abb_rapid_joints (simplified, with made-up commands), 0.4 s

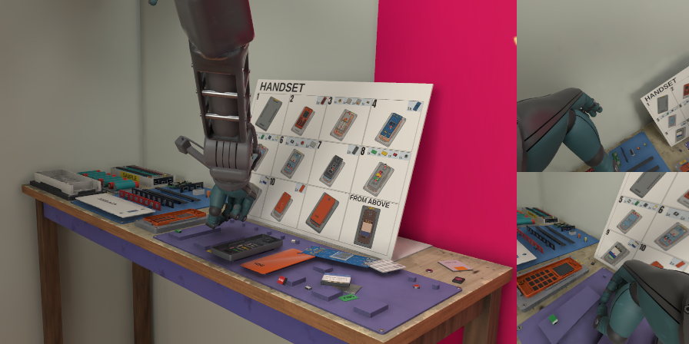R joints -22 65 -39 108 40 -5 25, 265 -253 15, -10 35 -93, 93 36 4, 0, tips 18 36 106, 19 54 108, 6 43 68, -10 41 60. L joints 102 20 -88 133 68 -101 111, 340 -21 445, 0 0 -100, -100 0 0, 96, tips 15 12 123, 21 -106 124, 4 -106 125, -13 -107 122. Torso joints 561. Base. Camera -343 -997 296, 68 71 -18, 73 -69 2
T_ROB_R: MoveAbsJ [-22.1,64.9,-38.8,107.8,39.9,-4.8,24.8], v10, fine, tool0;
T_ROB_R: g_MoveTo 0.0;
T_ROB_R: Set_thumb [18.4,36.1,106.3];
T_ROB_R: Set_index [19.1,53.9,108.0];
T_ROB_R: Set_middle [6.1,43.4,67.9];
T_ROB_R: Set_ring [-9.9,41.3,59.9];
T_ROB_L: MoveAbsJ [101.7,19.5,-88.3,133.5,67.7,-101.2,111.4], v10, fine, tool0;
T_ROB_L: g_MoveTo 96.0;
T_ROB_L: Set_thumb [15.1,12.0,123.1];
T_ROB_L: Set_index [21.1,-105.7,124.2];
T_ROB_L: Set_middle [4.0,-106.3,125.3];
T_ROB_L: Set_ring [-12.5,-106.9,121.6];
Set_torso [560.5];
Set_base [0.0,0.0,0.0];

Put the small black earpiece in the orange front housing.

T_ROB_R: MoveAbsJ [-35.5,61.8,-27.0,109.1,30.3,4.1,17.5], v150, fine, tool0;
T_ROB_R: Set_thumb [18.5,38.0,105.5];
T_ROB_R: Set_index [19.4,52.0,107.0];
T_ROB_R: Set_middle [6.1,43.4,68.4];
T_ROB_R: Set_ring [-9.9,41.4,59.8];
Set_base [-0.1,0.0,0.0];
